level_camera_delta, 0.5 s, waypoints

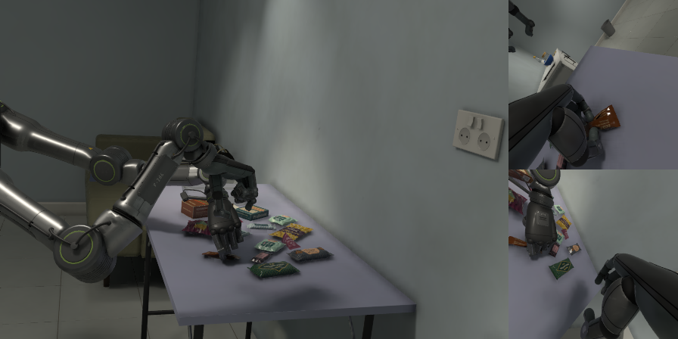R -1 407 1335, 34 93 -14, 68 -15 71, 33, tips 18 20 133, 18 92 134, 7 51 88, -12 48 78, -25 46 71. L -34 611 1564, 26 97 2, -13 1 99, 4, tips 20 -39 129, 21 -71 130, 7 -51 88, -12 -48 79, -25 -46 71. Camera 613, 2 21 98, 100 -9 0

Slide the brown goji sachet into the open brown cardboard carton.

R500500500500500500499t500500500i500500500m500500500r500500500l500500500 L500502501500500500496t501499498i501508498m500500494r500500495l501499496
